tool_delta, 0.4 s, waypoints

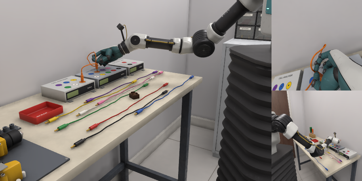R -195 300 1248, -61 47 -64, -67 14 73, 0, tips 17 37 106, 23 52 108, 7 45 63, -10 43 56, -22 42 51. Base. Camera 390, 0 33 94, 100 1 0

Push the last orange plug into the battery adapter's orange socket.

R504500497500500500501t501508496i498493495m500500500r500500500l500500500 B500500500
